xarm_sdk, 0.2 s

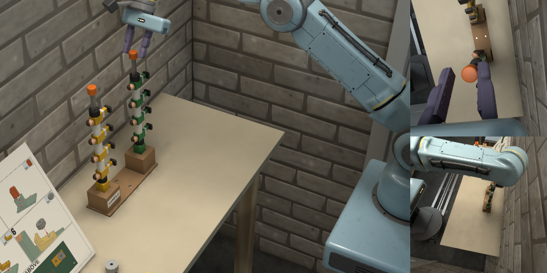R 726 107 353, 1 53 -85, 100 -1 1, 30. Camera -48 1194 1150, 37 -69 -62, -88 -47 1
arm.set_servo_cartesian([726.1, 106.6, 352.5, 179.5, -32.1, 89.7])
arm.set_gripper_position(359)

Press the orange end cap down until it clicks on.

arm.set_servo_cartesian([727.0, 107.1, 363.5, 179.5, -32.1, 89.7])
